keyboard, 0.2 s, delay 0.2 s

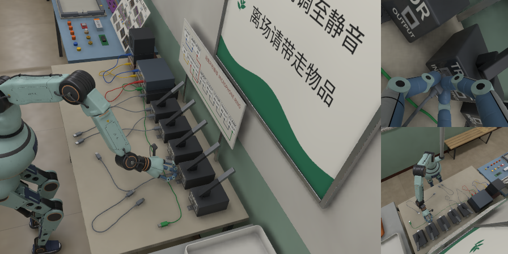R 98 1310 1089, 81 52 28, 53 -45 -72, 6, tips 0 -15 146, 2 1 141, -13 7 146. Base. Camera 1358, 9 69 72, 99 -13 0

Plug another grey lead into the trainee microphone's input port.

> d1 x6 thumb 0 2 -2 middle 2 -2 -3
